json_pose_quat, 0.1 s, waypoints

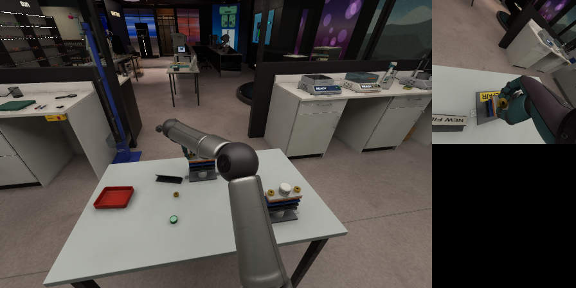R 738 75 153, 0 0 -100, 74 -68 0, 21, tips 15 29 125, 24 64 126, 7 65 126, -10 40 66, -22 39 60. Base. Camera 30 132 672, 81 -22 -54, -26 -97 0
{"arm": {"position": [0.738, 0.075, 0.153], "rotation": [0.002, 0.915, 0.402, 0.001], "gripper": 0.021, "thumb": [0.015, 0.029, 0.125], "index": [0.024, 0.064, 0.126], "middle": [0.007, 0.065, 0.126], "ring": [-0.010, 0.040, 0.066], "little": [-0.022, 0.039, 0.060]}, "base": [0.000, 0.000, 0.000]}

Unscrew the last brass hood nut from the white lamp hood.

{"arm": {"position": [0.737, 0.075, 0.152], "rotation": [0.002, 0.822, 0.570, 0.001], "gripper": 0.003, "thumb": [0.017, 0.053, 0.117], "index": [0.022, 0.056, 0.123], "middle": [0.006, 0.054, 0.121], "ring": [-0.010, 0.040, 0.063], "little": [-0.021, 0.039, 0.058]}}
